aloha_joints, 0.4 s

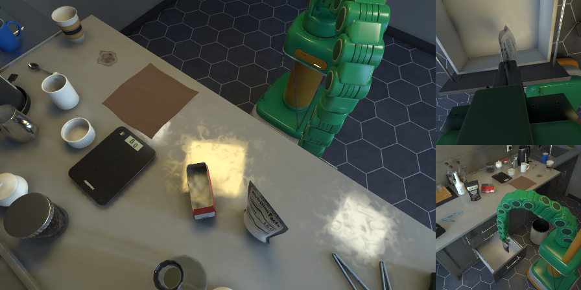R joints -27 22 -3 27 16 2 14, 521 255 551, 0 -1 -100, 3 -100 1, 6. Camera 1120 305 1674, -37 -31 -88, -63 78 -1
[-0.465, 0.388, -0.046, 0.466, 0.277, 0.041, 0.243, 0.07]

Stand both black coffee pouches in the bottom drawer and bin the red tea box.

[-0.441, 0.467, -0.062, 0.421, 0.291, 0.021, 0.267, 0.00]
